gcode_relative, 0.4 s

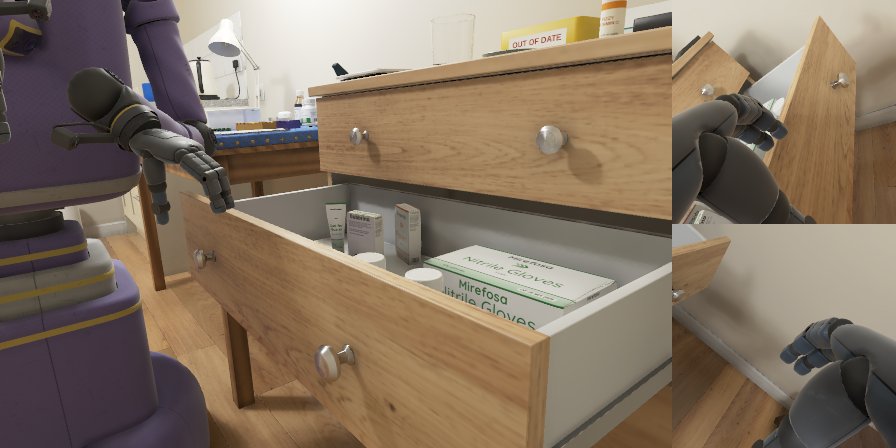R 551 21 286, 0 0 -100, 100 0 0, 83, tips 17 -11 104, 26 92 107, 7 92 107. L 491 203 172, 15 18 -97, -80 -56 -22, 83, tips 17 11 104, 26 -92 107, 7 -92 107. Camera 1064 61 279, -82 52 -24, 55 84 -6

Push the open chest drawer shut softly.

T2 G91 G1 X25.7 Y-21.9 Z-51.9 A2.6 B-5.4 C13.7 S82.6
